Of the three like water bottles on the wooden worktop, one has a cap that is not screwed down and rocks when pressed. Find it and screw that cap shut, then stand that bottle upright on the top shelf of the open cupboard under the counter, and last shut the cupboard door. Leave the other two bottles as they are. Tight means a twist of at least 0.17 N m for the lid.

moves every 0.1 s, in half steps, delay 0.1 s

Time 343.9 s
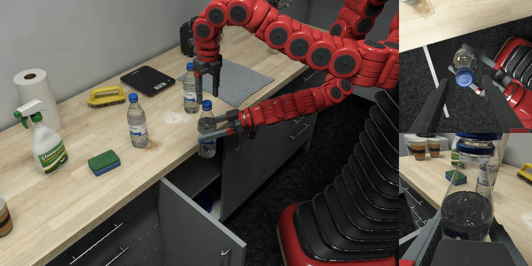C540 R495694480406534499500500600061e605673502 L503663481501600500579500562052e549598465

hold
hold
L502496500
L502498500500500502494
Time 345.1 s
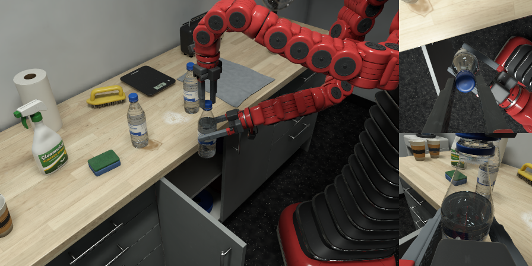C540 R495694480406534499500501600061e605673502 L503665480500600500579500562031e549599465

hold
hold
L504498502
hold
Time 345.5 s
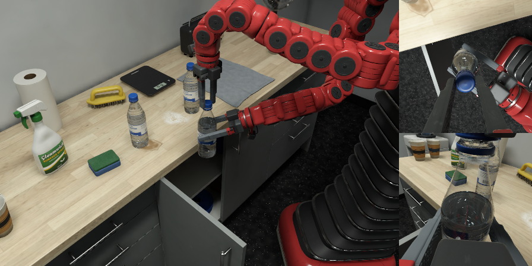C540 R495694480406534499500501600061e605673502 L503665480500600499578500562030e549599465

R502496500
hold
hold
L504498502500520500500
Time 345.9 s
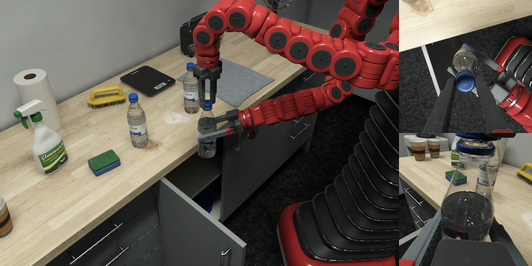C540 R495694480406534499500501600061e605673503 L503665480500600499579500562030e549599465

L504498504500542500500
L504498502500572500500
L504498502500592500500
L504498502502612500500
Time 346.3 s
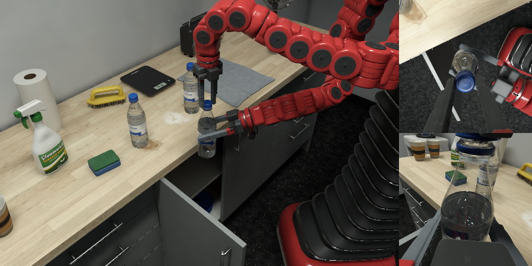C540 R495694480406534499500501600061e605673503 L503665480500600499591500542030e550599465

L504498502502622500500
L504498502500626500500
L504498502500628500500
L506498504500628500500
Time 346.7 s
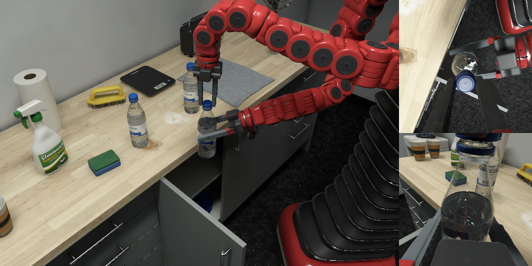C540 R495694480406534499500501600061e605673503 L503665480499600499592500460030e550598465

L506498504500628500500
L506498504500628500500
L504498502500628498500
L504500502500630498500
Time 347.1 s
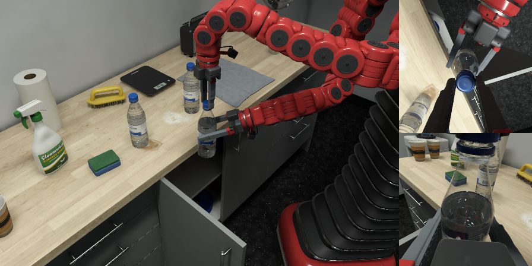C540 R495694480406533499500501600061e605673503 L503665480499600499543500410030e550598464

L504500504502630498500
L506500504502628498500
L506498504502628500500
L506498504502628500500
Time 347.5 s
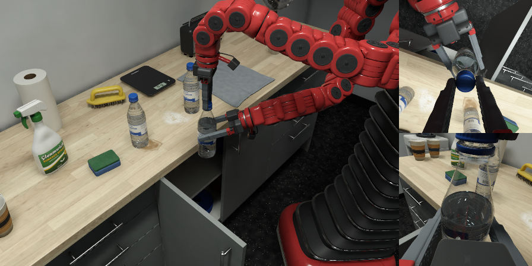C540 R495694480406534500500500600061e605673502 L502666480500600500454499411030e550598465

L506498502502628498500
L506498502500628498500
L506498504500630498500
L506500504502630498500
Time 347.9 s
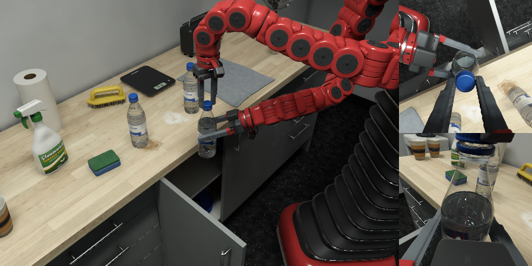C540 R496694480406534500500500600061e605672502 L502666480499600500407499463030e550598465

L506500502502628498500
L506498502500622498500
L506498502500612498500
L506498502500598498500
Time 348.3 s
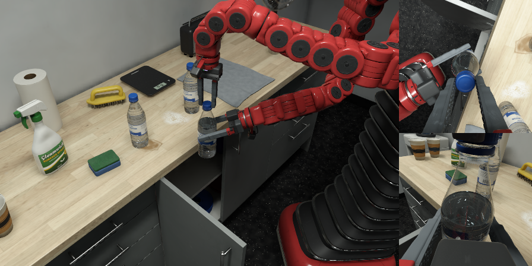C540 R495694480406534499500501600061e605672502 L503666480499600500409499542030e550598464

L506498502500586498500
L504498500500570498500
L504498500498554498500
L504498500498540500500
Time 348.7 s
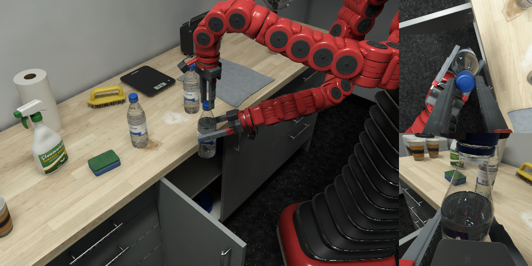C540 R495694481406534501501501600061e605673502 L503666481500600501445500584031e550598464

L506498502498530500500
L506500502500520500500
hold
hold
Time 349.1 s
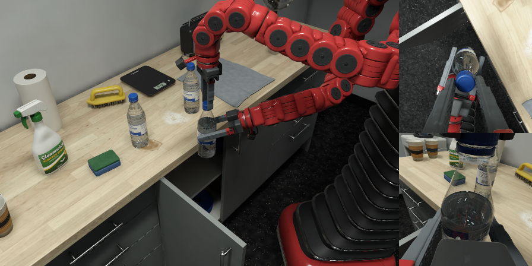C540 R495694480406534501501501600061e605673502 L503666481500600500462500592031e550598465

hold
L504498502500504500521
hold
hold
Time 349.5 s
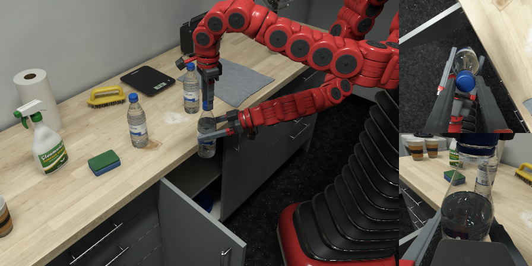C540 R495694480406534501501500600061e605673502 L503666480501600500462500593031e549598465

hold
hold
hold
L502490502
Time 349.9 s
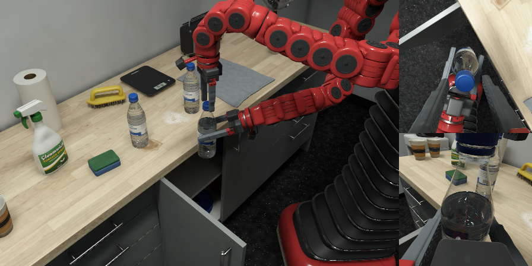C540 R495694480406534499499500600061e605673502 L503666481501600500464500593052e549598465

L502478502
L498460492500496502500
L491442476504490504500
L477444445510478508500
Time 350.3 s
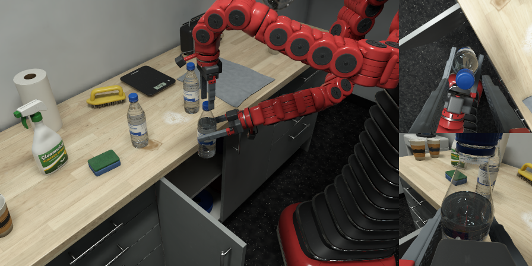C540 R495694480406534499500500600061e605673502 L503663480501600500463500593052e549597464

L459464408515464513500
L448494379517452515500
L443512369519448517500
L441520369519450519500
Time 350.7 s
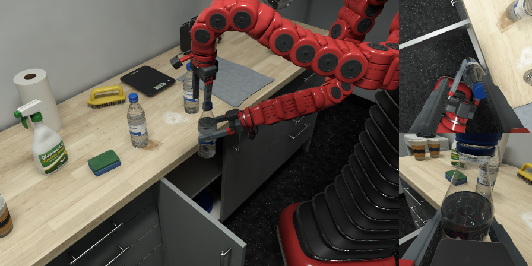C540 R495694480406534499499500600061e605673502 L495657462492599509443488581052e549597448

L440526371519450519500
L446530379519452519500
L449528391517456517500
L460522412513466515500e496516454
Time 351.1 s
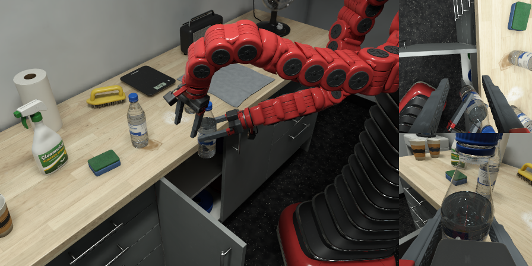C540 R495694480406534499500500600061e605673502 L484662439477596516423472557052e549602432

L473512439507476510500e495508474
L486508467504486508500
L495500486500492504500
hold
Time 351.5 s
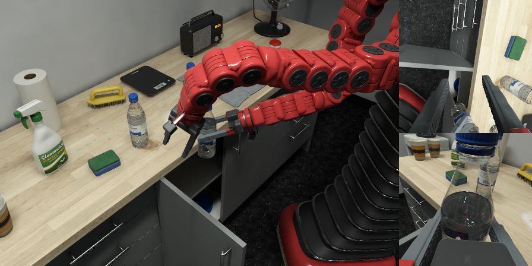C540 R495694480406534500500500600061e605672503 L480665428470594518418465544052e549602429

hold
hold
hold
R504498502 L504498502
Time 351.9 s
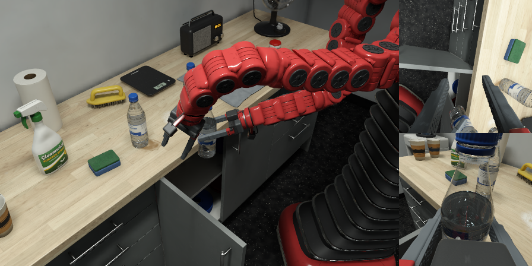C540 R495694480406534499500500600061e605672503 L479665427469594517417465543052e549602429

R504504502e496510502 L506506504e498506502
R504514502e496520502 L506516504e498516502
R502524502e496530500 L506528504e498528502
R502536502e496540500 L504536504e496532502
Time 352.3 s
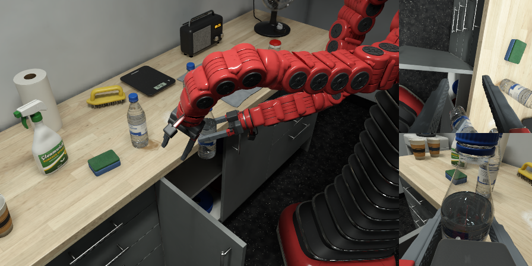C540 R496695480406534499499500600061e605674503 L479667427469593517417464543052e549605428

R502546502e496546502 L504546504e496540502
R502546502e496546502 L504546504e496542502
R504544502e496542502 L506544502e498538502
R504540502e498542498 L506540502e498536502
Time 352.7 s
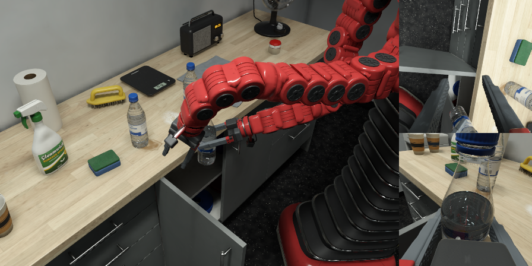C540 R495704480406534500500500600061e605682503 L479675427469593517417464543052e549613429

R504544502e498546500 L506544502e498538502
R502544502e496548502 L504546504e498542504
R502546502e496548502 L504546504e496542502
R502538502e496542502 L504540504e498534504
